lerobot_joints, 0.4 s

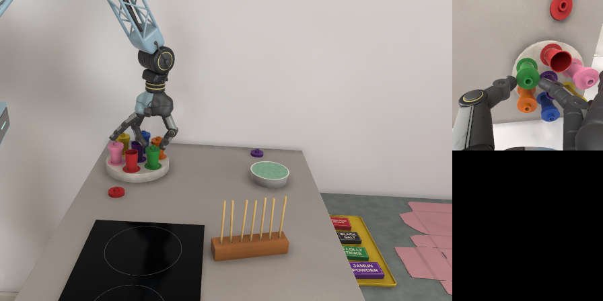R joints -9 33 15 117 -12 33 -125, 588 218 122, -3 2 -100, -92 39 4, 38, tips 0 -32 176, 30 123 158, 0 30 178, -30 124 157. Torso joints 661. Camera 452 -1009 687, 27 86 -43, 96 -27 7
{"j1.pos": -9.5, "j2.pos": 33.0, "j3.pos": 14.8, "j4.pos": 116.7, "j5.pos": -11.5, "j6.pos": 33.1, "j7.pos": -125.2, "grip.pos": 25, "thumb_x.pos": 0.0, "thumb_y.pos": -31.8, "thumb_z.pos": 175.9, "index_x.pos": 30.3, "index_y.pos": 122.9, "index_z.pos": 158.1, "middle_x.pos": 0.0, "middle_y.pos": 29.8, "middle_z.pos": 178.0, "ring_x.pos": -30.3, "ring_y.pos": 124.4, "ring_z.pos": 157.1, "t1.pos": 661.5}

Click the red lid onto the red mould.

{"j1.pos": -8.4, "j2.pos": 29.8, "j3.pos": 15.5, "j4.pos": 118.2, "j5.pos": -10.5, "j6.pos": 34.7, "j7.pos": -126.4, "grip.pos": 25, "thumb_x.pos": 0.0, "thumb_y.pos": -31.8, "thumb_z.pos": 176.0, "index_x.pos": 30.3, "index_y.pos": 123.9, "index_z.pos": 157.1, "middle_x.pos": 0.0, "middle_y.pos": 29.4, "middle_z.pos": 178.0, "ring_x.pos": -30.3, "ring_y.pos": 124.4, "ring_z.pos": 157.2, "t1.pos": 661.8}
